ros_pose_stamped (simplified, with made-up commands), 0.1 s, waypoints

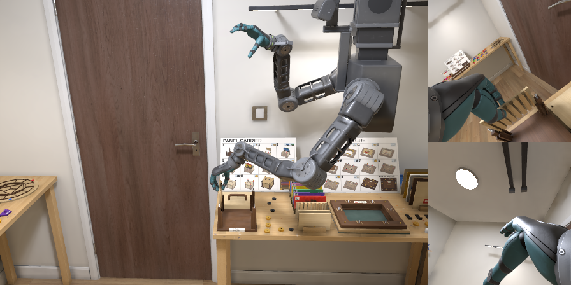R 503 92 834, 53 77 -34, 48 6 88, 96, tips 15 -12 123, 21 106 124, 4 106 125, -13 107 122. L 606 123 187, 4 -1 -100, -99 -9 -4, 8, tips 15 -35 125, 21 -59 125, 4 -58 125, -12 -57 122. Base. Camera 241 1653 992, 23 -91 -35, -97 -24 -3
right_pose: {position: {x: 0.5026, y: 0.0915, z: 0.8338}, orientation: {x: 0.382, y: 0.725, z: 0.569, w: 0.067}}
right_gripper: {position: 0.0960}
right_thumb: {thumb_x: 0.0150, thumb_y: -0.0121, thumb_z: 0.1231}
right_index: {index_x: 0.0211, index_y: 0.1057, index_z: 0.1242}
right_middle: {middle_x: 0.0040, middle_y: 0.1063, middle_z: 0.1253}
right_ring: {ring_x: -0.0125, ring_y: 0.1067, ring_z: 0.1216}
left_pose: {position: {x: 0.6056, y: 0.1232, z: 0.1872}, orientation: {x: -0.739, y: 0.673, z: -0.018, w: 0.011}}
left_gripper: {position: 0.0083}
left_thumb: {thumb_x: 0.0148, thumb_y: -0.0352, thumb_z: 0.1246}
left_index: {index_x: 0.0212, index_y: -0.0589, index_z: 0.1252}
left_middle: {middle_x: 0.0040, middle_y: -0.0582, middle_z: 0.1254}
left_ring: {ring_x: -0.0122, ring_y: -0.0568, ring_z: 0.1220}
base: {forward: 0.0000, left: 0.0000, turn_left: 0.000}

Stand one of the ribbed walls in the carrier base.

right_pose: {position: {x: 0.5025, y: 0.0916, z: 0.8337}, orientation: {x: 0.382, y: 0.724, z: 0.570, w: 0.072}}
right_thumb: {thumb_x: 0.0149, thumb_y: -0.0120, thumb_z: 0.1231}
left_pose: {position: {x: 0.6059, y: 0.1236, z: 0.1819}, orientation: {x: -0.739, y: 0.673, z: -0.018, w: 0.011}}
left_gripper: {position: 0.0000}
left_thumb: {thumb_x: 0.0149, thumb_y: -0.0390, thumb_z: 0.1235}
left_index: {index_x: 0.0210, index_y: -0.0575, index_z: 0.1251}
left_middle: {middle_x: 0.0041, middle_y: -0.0579, middle_z: 0.1248}
left_ring: {ring_x: -0.0126, ring_y: -0.0557, ring_z: 0.1212}
base: {forward: -0.0001, left: -0.0001, turn_left: 0.000}
